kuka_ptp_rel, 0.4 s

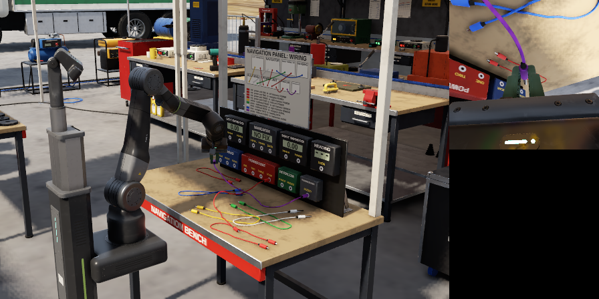R joints -10 23 89 27 50 -59, 555 110 151, 28 40 -87, -82 58 0, 12. Torso joints 339. Base. Camera -794 -1802 878, 57 77 -28, 81 -59 0

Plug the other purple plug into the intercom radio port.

PTP_REL {A1 8.74, A2 -0.58, A3 -1.93, A4 -4.58, A5 -1.40, A6 11.86}
GRIP(0.0)
